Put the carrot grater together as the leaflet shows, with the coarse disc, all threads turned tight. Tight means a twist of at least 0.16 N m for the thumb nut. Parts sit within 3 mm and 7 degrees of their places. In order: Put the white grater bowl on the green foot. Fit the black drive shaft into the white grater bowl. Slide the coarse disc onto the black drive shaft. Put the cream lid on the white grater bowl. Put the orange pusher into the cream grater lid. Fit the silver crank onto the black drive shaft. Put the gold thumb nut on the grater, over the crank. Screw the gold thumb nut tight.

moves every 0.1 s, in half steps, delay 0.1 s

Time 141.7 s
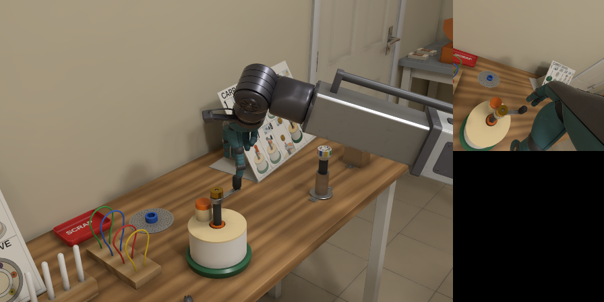C526 R503624484500600500480500598075t515502622i524593622m506592623r492531578l482532570e536580452

hold
hold
hold
hold
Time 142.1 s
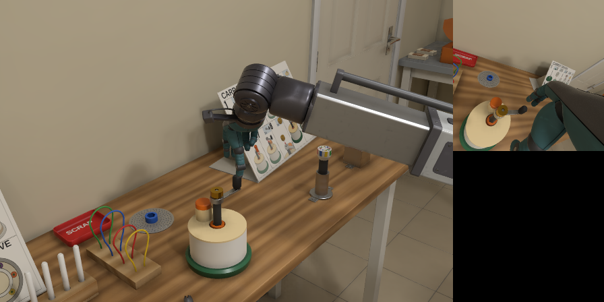C526 R503624484500600500480500598075t515502622i524593622m506592623r492531578l482532570e536580452

done
